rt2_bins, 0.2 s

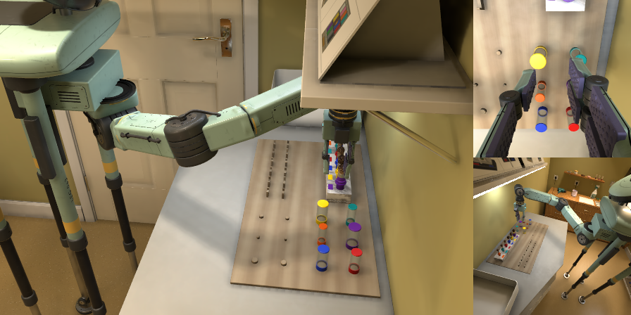R 809 -56 181, 0 1 -100, 100 2 0, 35. Base. Camera 735 -1012 868, -15 81 -57, 99 16 -3

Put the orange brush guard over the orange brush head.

0 120 95 104 128 128 128 180 128 128 128
